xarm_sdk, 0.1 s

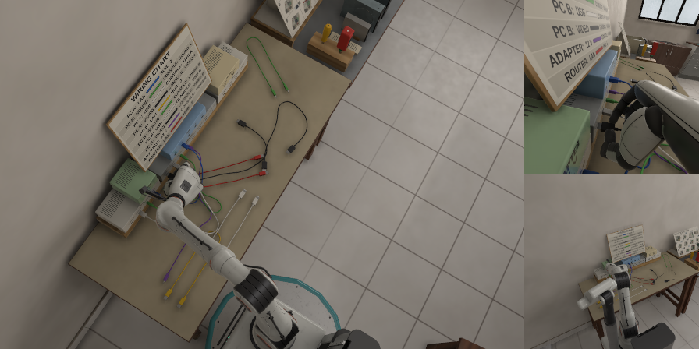R 661 -268 64, 46 -13 -88, -11 -99 8, 5, tips 24 46 155, 26 82 157, 10 64 89, -15 61 79, -32 60 72. Base. Camera 135 172 1973, 13 -31 -94, -85 -52 6
arm.set_servo_cartesian([660.8, -267.7, 64.3, 174.6, -27.8, -4.0])
arm.set_gripper_position(32)
arm.move_thumb(24.2, 46.5, 154.7)
arm.move_index(25.9, 81.9, 157.2)
arm.move_middle(9.5, 63.8, 88.6)
arm.move_ring(-14.8, 61.2, 78.9)
arm.move_little(-31.5, 59.7, 72.0)
base.move(0.0, 0.0, 0.0)

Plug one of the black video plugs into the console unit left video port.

arm.set_servo_cartesian([664.3, -267.5, 64.7, 174.5, -27.8, -3.9])
arm.set_gripper_position(0)
arm.move_thumb(25.5, 54.8, 151.7)
arm.move_index(27.0, 72.9, 152.7)
arm.move_ring(-15.2, 61.6, 78.4)
arm.move_little(-30.5, 59.0, 72.8)
base.move(0.1, 0.0, 0.0)
